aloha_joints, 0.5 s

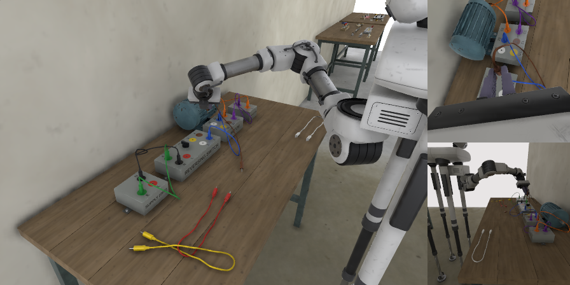R joints 52 114 -91 108 -106 103 117, 772 -107 201, 29 -63 -72, -91 -43 0, 12. Torso joints 592. Base. Camera 229 742 646, 44 -73 -52, -85 -52 0
[0.908, 1.998, -1.593, 1.884, -1.841, 1.800, 2.041, 0.11, 0.592, 0.000, 0.000, 0.000]

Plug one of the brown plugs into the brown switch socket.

[0.723, 1.869, -1.792, 1.667, -1.912, 1.787, 2.184, 0.00, 0.594, 0.000, 0.000, 0.000]
